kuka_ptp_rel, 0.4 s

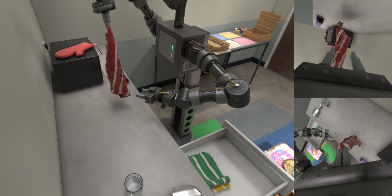R joints 144 -10 -128 45 -59 84 116, 540 45 1456, 0 40 -91, 77 -59 -26, 2. L joints 84 83 -109 131 -1 11 69, 445 250 1112, 45 -85 -26, 88 47 0, 50. Torso joints 806. Camera 767 1015 1739, -33 -70 -63, -90 43 0

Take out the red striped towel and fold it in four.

R: GRIP(0.0)
